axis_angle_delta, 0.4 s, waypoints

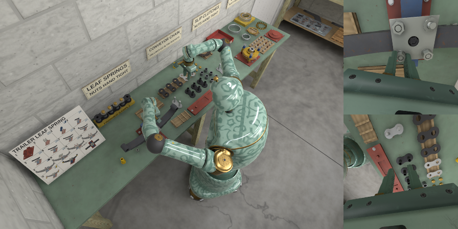R 382 -326 244, 0 0 -100, 79 -62 0, 31. L 525 14 120, 0 0 -100, 74 68 0, 18. Base. Camera 225 606 1268, 14 -51 -85, -96 -27 0

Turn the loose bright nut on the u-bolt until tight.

right position: 0.0 0.0 0.0
left position: 0.1 0.0 0.0; rotation: -0.01 -0.01 -1.00 55.2; gripper: 0.0
base: 0.0 0.0 0.0
